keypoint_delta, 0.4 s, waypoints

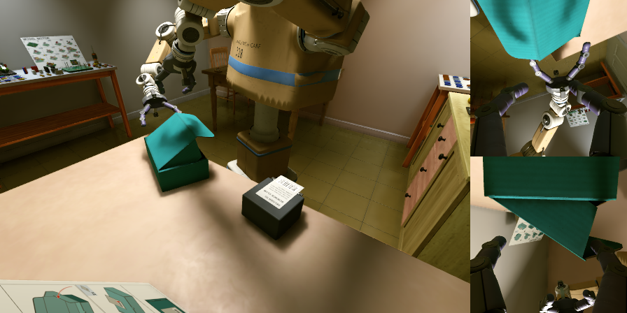R -261 327 749, 46 32 -83, 88 -2 48, 120, tips 0 -68 146, 0 68 147. L -198 211 724, -37 80 47, -87 -13 -47, 56, tips 0 37 146, 0 -36 146. Base. Camera 465, 1 54 84, 100 -2 0

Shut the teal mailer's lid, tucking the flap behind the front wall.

R487471482510508504501487499t500500500i500500499 L501501500497498498504500502t500500500i500501501 B500500500
